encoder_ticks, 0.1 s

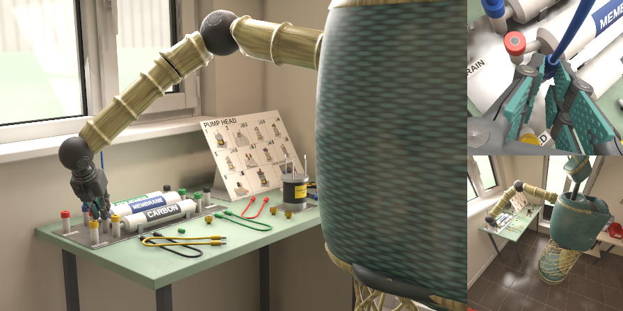R joints 104 8 39 74 90 72 -47, 907 -133 862, 22 -55 -81, -93 -37 0, 13. Torso joints 691. Base. Camera -200 1024 1316, 49 -85 -19, -87 -50 -2
3232,2136,2494,2895,3069,2862,1514,13,691,0,0,2048

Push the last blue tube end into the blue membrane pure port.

3219,2145,2501,2888,3078,2845,1494,0,690,0,0,2048
